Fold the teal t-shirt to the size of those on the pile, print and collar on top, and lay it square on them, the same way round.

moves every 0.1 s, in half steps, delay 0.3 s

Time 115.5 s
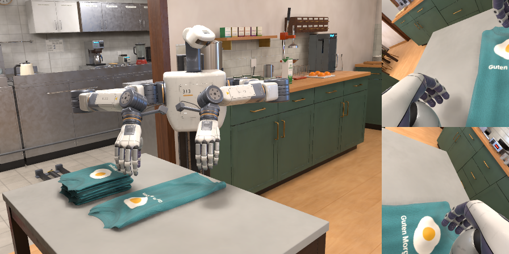C514 R452601519500600501494501400050t515514624i521579625m504580625r488580622l472581610e392559600 L506601525500600500517500598050t515486625i521421625m504421625r488420621l472419609e582555593

R563500482500490500500 L560500504500490500500 B500500476
R563500482498488500500 L560500502500490500500e543492515 B500500476
R563500482498490500500 L562500502502488500500 B500500475
R567500482500488500500 L562498504500488500500 B500500474
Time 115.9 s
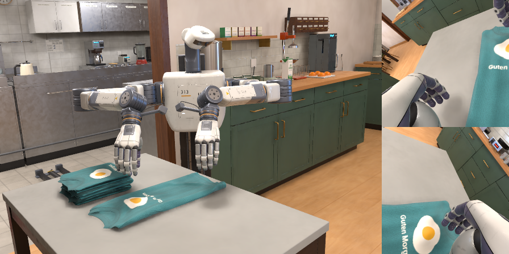C514 R452601519499600501493501400050t515514624i521579625m504580625r488580622l472581610e394558602 L506601525500600500517500599050t515486625i521421625m504421625r488420621l472419609e583556590

R565502482500490500500 L562500504500488500500 B500500474
R567500482500488500500 L564500504500490500500 B500500474
R567500482500488500500 L566500502502490500500 B500500474
R567498482500488498500 L566500502500488500500 B500500474
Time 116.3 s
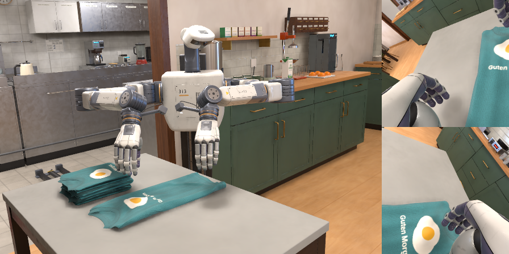C514 R451601519499600501493501400050t515514624i521579625m504580625r488580622l472581610e395558604 L505601525500600500517500599050t515486625i521421625m504421625r488420621l472419609e585555587

R567500482500490498500e546496471 L564500502500488500500 B500500474
R569500480500488500500e548496471 L566500504500488498500 B500500474
R567500480500488500500e548492473 L566500504500488498500 B500500474
R567500482500488500500 L564502504500488500500e545498521 B500500474
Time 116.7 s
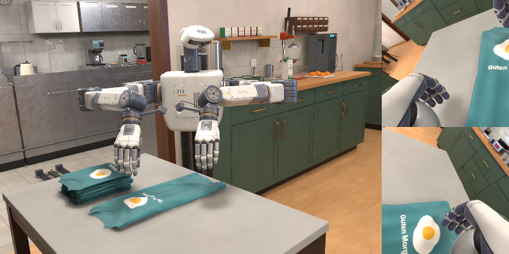C514 R451601519500600501493501400050t515514624i521579625m504580625r488580622l472581610e397558606 L506601525499600500517500599050t515486625i521421625m504421625r488420621l472419609e587556584

R565500482498490500500 L564502502500490500500 B500500474
R565498482498490500500 L562498502500490500500 B500500475
R563502482500490500500 L562500504500490500500 B500500475
R563500482500488500500 L560500502500488500500 B500500475
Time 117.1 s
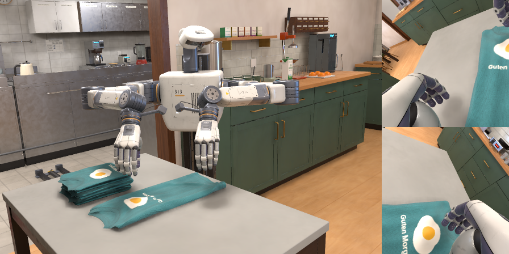C514 R451601519500600501493501400050t515514624i521579625m504580625r488580622l472581610e400557608 L506602525500600500517500599050t515486625i521421625m504421625r488420621l472419609e588556581

R563500482500488500500 L560502502502490500500 B500500476
R561500484500490500500 L558500501502490500500 B500500477
R561500484500490500500 L558500503500490500500 B500500477
R557500485500490500500 L554500503500490500500e541494522 B500500478
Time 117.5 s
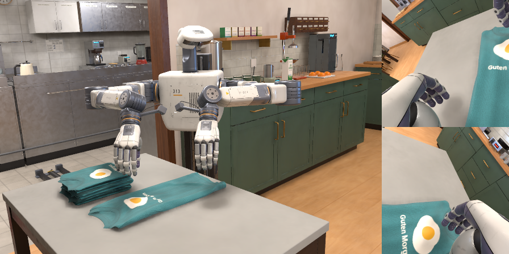C514 R451601519500600501493501400050t515514624i521579625m504580625r488580622l472581610e403558610 L506601525500600499517501599050t515486625i521421625m504421625r488420621l472419609e589556579

R555500485500490500500 L552500503500490500500 B500500478
R553500485500492500500 L550500501500490500500 B500500479
R551500485500492500500 L548500501500492500500 B500500480
R549500485498492500500 L548500501500492500500 B500500481
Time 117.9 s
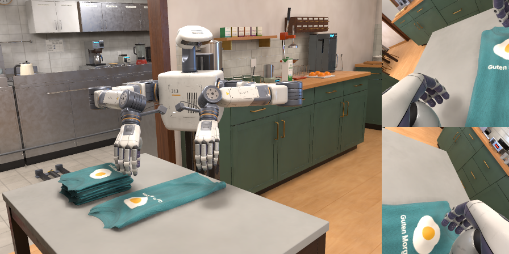C514 R451601519500600501493501400050t515514624i521579625m504580625r488580622l472581610e406558612 L506602525500600500517500598050t515486625i521421625m504421625r488420621l472419609e589556577

R547500487498492500500e535496484 L546500501500492498500 B500500482
R545500489500492500500e535494486 L542500502500492498500 B500500483
R541500488500494500500 L538500500500494500500 B500500485
R537500488500494500500 L536500502500494500500 B500500485
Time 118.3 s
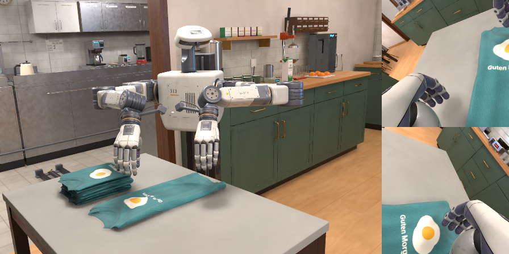C514 R451601519500600500493500400050t515514624i521579625m504580625r488580622l472581610e410559614 L505602525499600500518500598050t515486625i521421625m504421625r488420621l472419609e590556576

R535500490500494500500 L534500500500494500500 B500500486
R533500490500494500500 L532500502500494500500 B500500487
R529500492500496500500 L528500502500496500500 B500500489
R527500492500496500500 L526500502500496500500 B500500490
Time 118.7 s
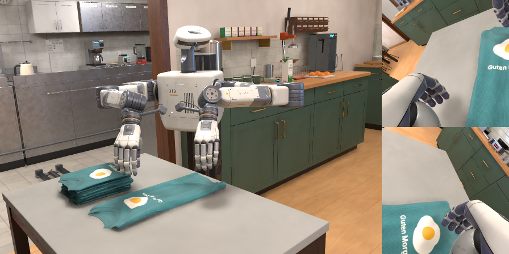C514 R451601519500600501493501400050t515514624i521579625m504580625r488580622l472581610e413558616 L505602525500600500518500598050t515486625i521421625m504421625r488420621l472419609e590557575

R522500493500496500500 L522500499500496500500 B500500491
R520500495 L518500499500496500500 B500500493
R516500497500498500500 L514500501 B500500494
R512500497500498500500 L512500501500498500500 B500500495
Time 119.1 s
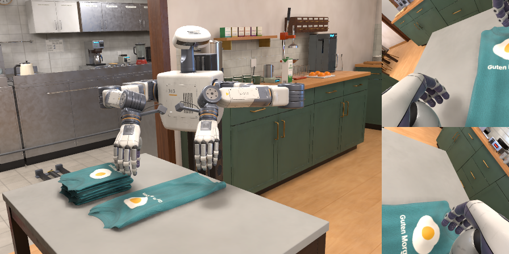C514 R451601519500600501493501400050t515514624i521579625m504580625r488580622l472581610e415559617 L506602525500600500518500598050t515486625i521421625m504421625r488420621l472419609e590558574

R508500496 L510500501 B500500496
hold
R504500498
L502500500
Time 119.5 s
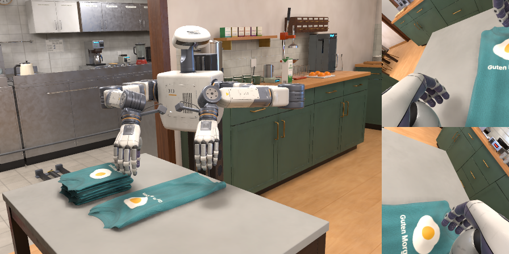C514 R451601519500600501493501400050t515514624i521579625m504580625r488580622l472581610e416559618 L505602525500600500518500598050t515486625i521421625m504421625r488420621l472419609e590558574

hold
hold
hold
R500500504500502500500 L496500496500510500500
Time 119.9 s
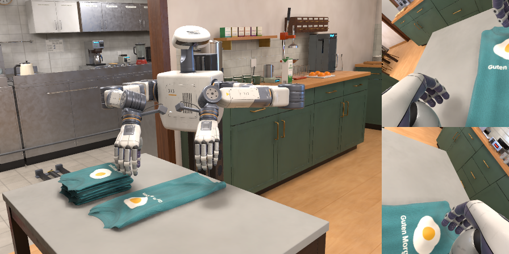C514 R452601519500600501493501400050t515514624i521579625m504580625r488580622l472581610e417559618 L506602525500600500518500598050t515486625i521421625m504421625r488420621l472419609e590558574

R500502506500504500500 L492500492502522500500
R500502508498506498500 L489502489502532502500
R499504510498506498500 L487502487502536502500
R497504512498506498500 L487504487502538502500
R499506514498506498500 L485504485502540502500
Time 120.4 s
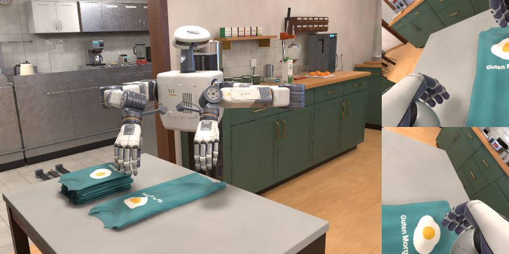C514 R452601520500600501492501400050t515514624i521579625m504580625r488580622l472581610e416559618 L505602524500600500524500597050t515486625i521421625m504421625r488420621l472419609e591559574

R501506514498508498500 L483508485502542502500
R503508514498510498500 L481508485502542504500
R501510514498510498500 L481510483504542504500
R503512514498510498500 L481510483504540504500
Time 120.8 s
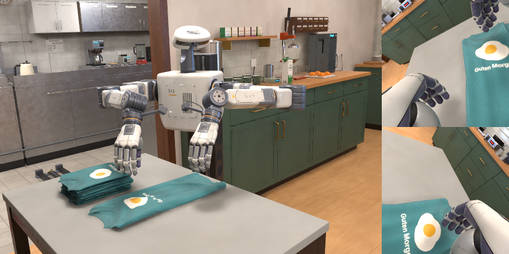C514 R451602522501600499487499401050t515514624i521579625m504580625r488580622l472581610e413559619 L503602522499600502547499589050t515486625i521421625m504421625r488420621l472419609e592560575

R505514516500512498500 L479512483502538502500
R507514516500514498500 L479514483502538502500e481502489
R507514516498514498500 L479516483502534502500
R509516515498514496500 L479514481502530504500
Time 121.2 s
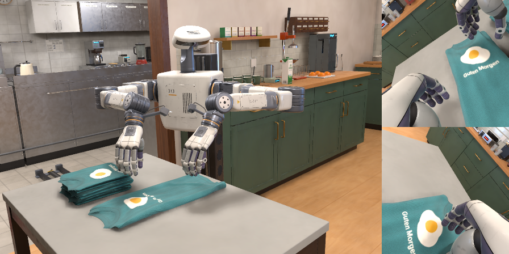C514 R452604524503600497481498402050t515514624i521579625m504580625r488580622l472581610e410560620 L499604519498600504569498572050t515486625i521421625m504421625r488420621l472419609e590561573

R511518517498514496500 L477518483502526502500
R513520517500516496500 L477520483502522502500
R519522519500518498500 L473524484502520502500
R521526521500520498500 L471526484500518504500
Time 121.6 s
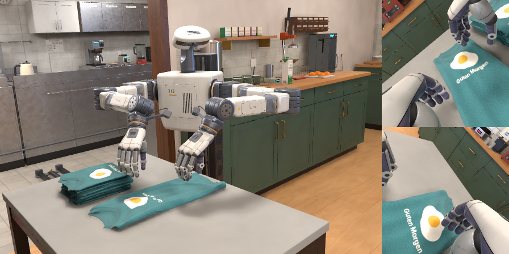C514 R453606527504600496472497404050t515514624i521579625m504580625r488580622l472581610e409561621 L495607516497600506583499555050t515486625i521421625m504421625r488420621l472419609e585562571

R525530523498522498500e510508495 L467530486500518504500
R523532523498522496500e508510494 L467532488500514504500
R523532521498520496500e510510495 L471534490502512502500
R521534517500518498500 L474534492502510502500
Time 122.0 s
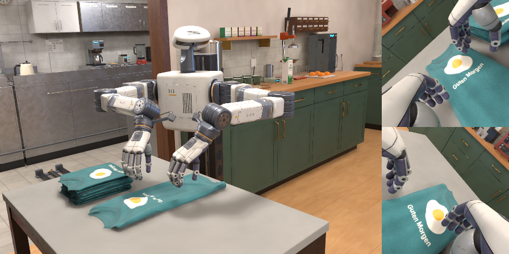C514 R457611531506600495461498408050t515514624i521579625m504580625r488580622l472581610e410562621 L490611513497600508590500543050t515486625i521421625m504421625r488420621l472419609e579565567

R515532513500514498500 L480532493502508502500
R512530509e508528496 L488528495
R504528506500504500500e504530498 L494526498
R502526502e504532500 L498524500
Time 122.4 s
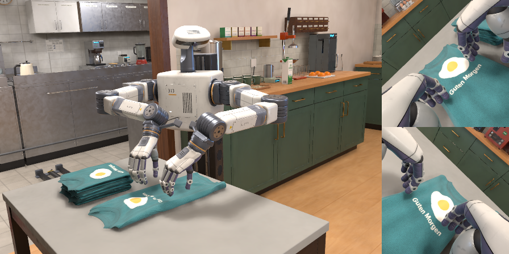C514 R461617535507600493449498414050t515514624i521579625m504580625r488580622l472581610e412565620 L484617511496600509594501535050t515486625i521421625m504421625r488420621l472419609e572568565

R500522500 L500524500
R500520500 L500522500
R500520500 L500520500
R500518500 L500518500
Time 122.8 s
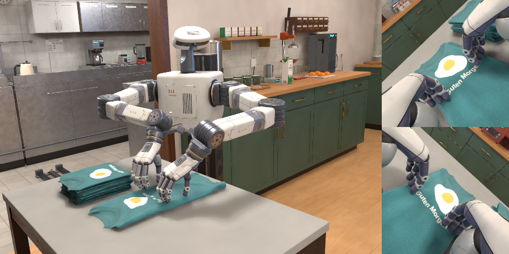C514 R462622536507600493446498416050t515514624i521579625m504580625r488580622l472581610e413570619 L482622510495599509594502533050t515486625i521421625m504421625r488420621l472419609e570571564

R500518500 L500516500
R500516500 L500516500500502500500
hold
Lr500500501
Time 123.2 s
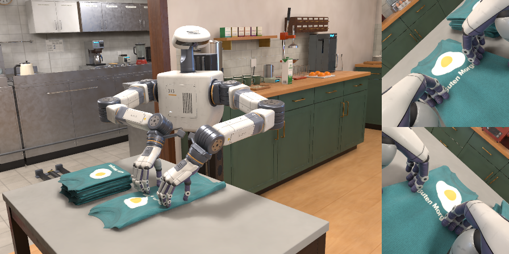C514 R462626536507600493446498416050t515514624i521579625m504580625r488580622l472581610e413572620 L482626510495599509594502533050t515486625i521421625m504421625r488420621l472419609e570573565

Rm500499501
Lr500499501
Lt499500499
hold
Lr499499500
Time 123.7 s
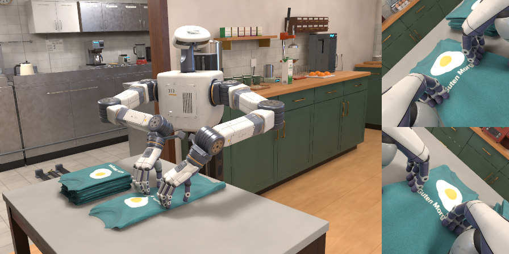C514 R462627536507599492446497416050t515514624i521579625m504580625r488580622l472581610e413573620 L482626510495599509595502532050t515486624i521421625m504421625r488420622l472419609e569573565

Rt500505500i500495500m500495500r500495500l500497500 Lt500495500i500505500m500504500r500505499l500506500
L500512500
Rt500505500i500495500r500495500l500496500 Li500505500m500504501r500505500l500506500
Rt500504500i500495500m500496500r500495500l501496500 Lt500496501i500505500m500504501r500505500l500506500
Rt500504500i500495500m500496501r500495500 Li500505500m500504500r500505500l500506500
Rt500504500i500495500m500496501r500495500l500496500 Lt500496500i500505500m500505500r500505500l500505500
Rt499504500i500495500m500496501r500495500 L502512498t500494500i500505500m500505500r500505500l501505500
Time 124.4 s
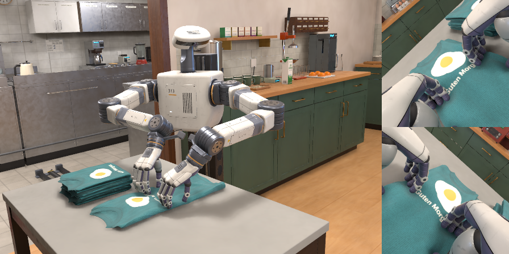C514 R462627536507599492446497416043t515517624i521575625m504576625r488575622l472578610e413573620 L482627510495599509595502532043t515483624i521425625m504424625r488425621l472425609e570574565

Rt499504500i500495500m500496500r500495500l500496500 Li500505500m500504500r500505500l501505500
Rt500505500i500494500m500496500r500495500l500496500 Lt500494500i500506500m500504500r500505500l500505500
Rt500505500i500494500m500496501r500495500l500495500 Lt499493500i500506500m500504501r500505500l500505500
Rt500505500i500494500m500496501r500495500l500495500 Li500506500m500504501r500505500l500505500
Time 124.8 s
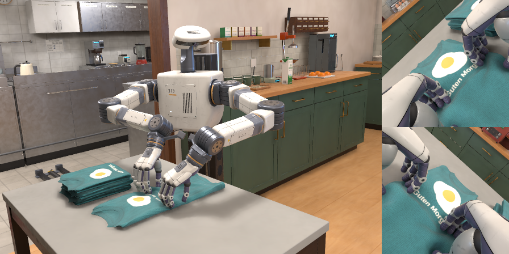C514 R462627536507599492446497416035t515521624i521569626m504572625r488569622l472573610e413573620 L482626510495599509595502532036t515481625i521431626m504429625r488432622l472432609e569573565

Rt500505500i500493500m500496501r500495500l500494500 Lt499493499i500506499m500505500r500505500l500505500
Rt500505500i500493499m500496500r500494500l500494500 Lt500493500i500507500m500505500r500505500l500505500
Rt500505500i500492499m500496500r500494500l500494500 Lt500493500m500505500r500505500l500505500
Rt500506500i499493500m500496501r500494500l500494500 Lt500494500i500506500m500505500r500505500l500505500
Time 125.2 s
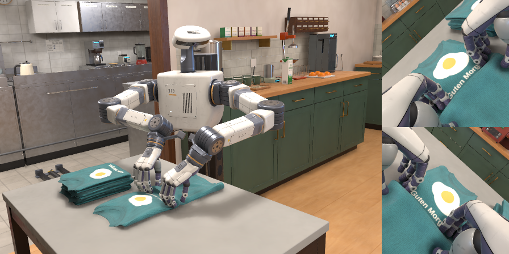C514 R462627536507599492446497416024t515526625i521564626m504566625r488563622l472568610e413573620 L482626510495599509595502532025t515476625i521438626m504434625r488438622l472438609e569573565

Rt500506500i499494500m500496501r500494500l500494500 Lt500492499i499508499m500505500r500505500l500505500
Rt499507500i500492499m500496501r500494500l501494500 L502512498t500491499i499508499m500505500r500505500l500505500
Rt499507499i500491498m500495500r500494499l501494499 Lt499496499i500508498m500505500r500505500l500505500
R500512500t499508499m500495500r500495499l500494499 L502512498i500504499m500505500r500505500
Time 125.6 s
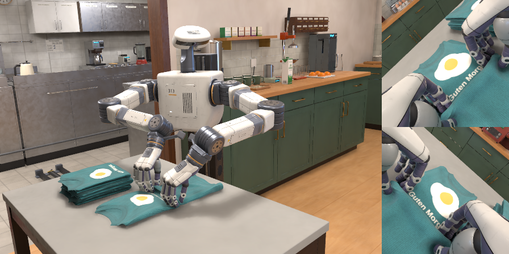C514 R462627536507599492446497416013t516530625i521557626m504561625r488555622l472560610e413573620 L482626510495599509595502532014t515471625i522443626m504440625r488444622l472445609e569573565

Rt499504499i499496499m500495500l500495500 Lm500506500r500504500
R500510500t500513496i499492497m500498499 Lt500494499i499504499m500501500
Rt502529488i498483493m500494497 Lt501478493i498512495m500504497
Rt505543478i497476488m500491495 Lt504463484i498521491m500509495
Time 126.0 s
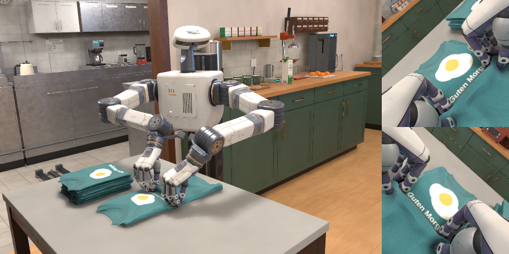C514 R462626536507599492446497416006t516533626i522552626m504556625r487548622l472552609e413573620 L482626510495599509595502532009t515469625i522447626m504444626r487451622l472451609e569573565

Rt506546474i497474486m500490495 Lt506454476i497526487m500512494
hold
Ri497473486 Lt506456476i498526487
R498510498 Lt506456475i496526486m502512494
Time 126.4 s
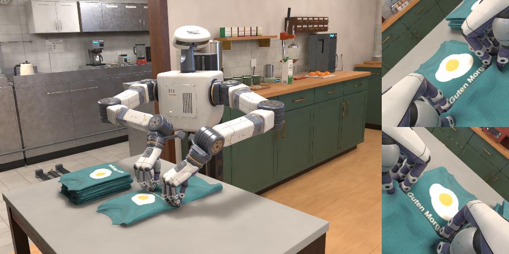C514 R462627536507599492446498416002t515535625i520551626m504553624r487547621l472549609e413573620 L482626510495599509595502532004t515466625i520448626m504446625r487453622l472451609e569573565

Li496527486
hold
hold
R496500498 L500504498500500498500t505456475
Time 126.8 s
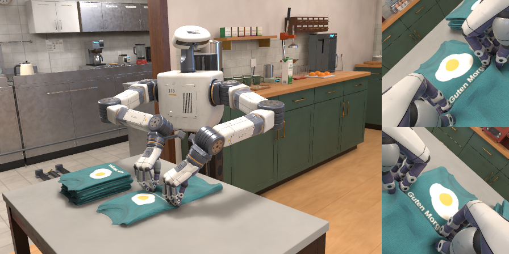C514 R462627536507599492446498416001t516536625i521552626m503554624r487547621l472549609e413573620 L482626510495599509595502532002t516465625i521449626m504447625r487453622l472451609e569573565

R494490498 L498494498
R492480496502502500500 L498484498
R492472496 L496474498498498500500
R494466498500500502500 L496466498498498502500
R496464498 L496464496
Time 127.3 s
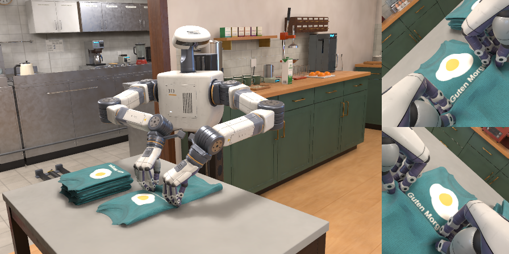C514 R462626536507599493446498416001t516537625i521552626m503554624r487547621l472549609e413573620 L482626510495600509595502532002t516465625i522449626m505447625r487453622l472451609e569573564

R496462496498500502500 L496462496498500502500
R494464496498500502500 L494464494498500502500
R494464496498500504500 L494462496498500504500
R492462496498500504500 L492462494498500504500
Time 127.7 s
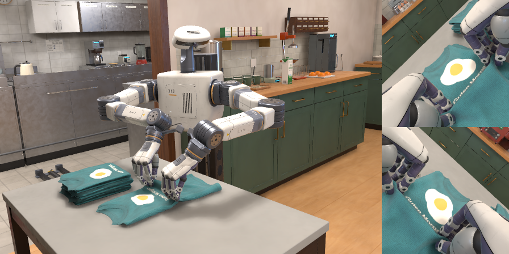C514 R461620535506600493446498416001t515537625i521552626m503554624r488547621l472549609e413570619 L482620509495600508594503533002t516465625i522449626m505447625r487453622l472451609e570571564

R492460494498500504500e500472498 L492460494496502504500
R490460493496500504500 L490460493496502504500
R488458491496500506500 L488460491496500506500
R486460491496500506500 L488458491496500506500
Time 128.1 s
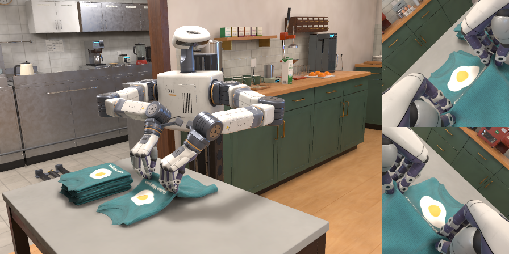C514 R460613534505600492446495416001t515537625i521552626m503554624r488547621l472549609e413566619 L480613508493600506594505533002t516465625i522449626m505447625r487453622l472451609e569569564

R487458489496500508500 L487458489496500506500
R485458489494500508500 L487458489496500508500
R485458487494500508500 L485458487494500508500e492484496
R483458487494500508500 L485456487494500508500e490482497
